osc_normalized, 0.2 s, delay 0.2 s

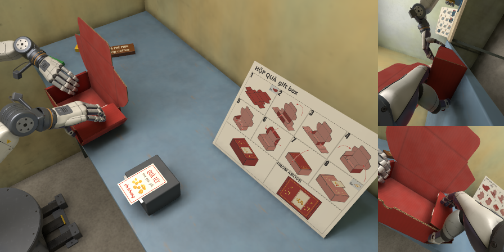R 569 -175 879, 27 14 -95, 94 18 29, 87, tips 15 -5 124, 21 97 125, 4 97 125, -13 99 121, -28 98 106. L 568 64 834, 57 -36 -74, 4 91 -42, 46, tips 17 -17 124, 20 -81 125, 4 -73 125, -13 -71 122, -28 -76 109. Camera 572 -894 1604, 30 58 -76, 89 -46 -1

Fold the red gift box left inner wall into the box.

[0.000, 0.000, 0.000, 0.000, 0.000, 0.000, -0.50, 0.000, 0.000, 0.000, 0.000, 0.000, 0.000, 0.000, 0.000, 0.000, 0.000, 0.000, 0.000, 0.000, 0.000, 0.000, -0.019, -0.008, -0.008, 0.087, 0.241, 0.059, 0.15, 0.000, 0.000, 0.000, -0.007, 0.021, 0.000, 0.000, 0.000, 0.000, 0.000, 0.000, 0.000, 0.000, 0.000, 0.000]
